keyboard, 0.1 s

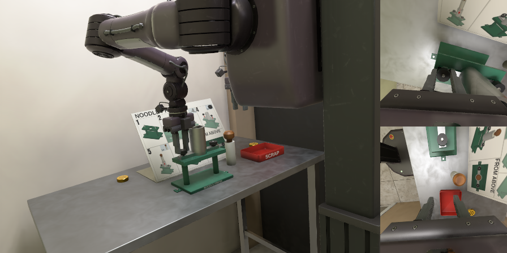R 181 173 1143, 0 100 0, -58 0 82, 44. L -60 276 987, -1 100 1, 70 0 72, 30. Base. Camera 421, -2 20 98, 99 11 0

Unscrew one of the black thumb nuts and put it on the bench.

L> q13 x16
